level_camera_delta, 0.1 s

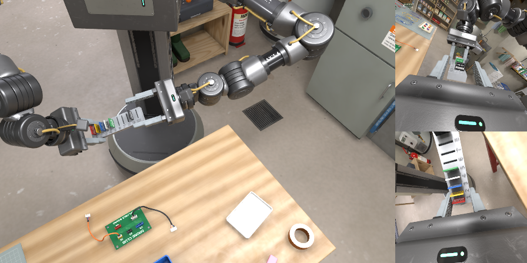R -269 679 465, 44 75 49, 33 38 -87, 39. L -162 614 482, -94 6 -34, -33 -40 85, 58. Camera 790, 0 82 57, 100 0 0

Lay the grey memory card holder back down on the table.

R500500500500500500490 L502501501505506486500
